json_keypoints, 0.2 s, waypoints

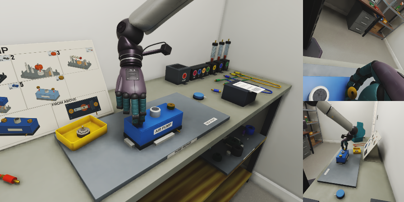R 484 285 97, 0 0 -100, -95 31 0, 19, tips 15 30 125, 24 63 126, 7 65 126, -10 40 66, -21 39 60. Camera 72 455 369, 80 -41 -45, -43 -90 5
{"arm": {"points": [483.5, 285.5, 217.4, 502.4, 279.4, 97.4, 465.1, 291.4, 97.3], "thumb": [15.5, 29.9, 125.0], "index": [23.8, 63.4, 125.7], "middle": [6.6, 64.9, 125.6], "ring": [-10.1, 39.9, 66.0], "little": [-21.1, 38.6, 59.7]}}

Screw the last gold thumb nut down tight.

{"arm": {"points": [483.7, 284.3, 217.6, 492.3, 275.9, 97.6, 475.3, 292.4, 97.5], "thumb": [15.3, 31.9, 124.3], "index": [23.7, 59.1, 125.5], "middle": [6.6, 63.1, 124.8], "ring": [-10.2, 39.8, 66.1], "little": [-20.7, 38.7, 59.7]}}
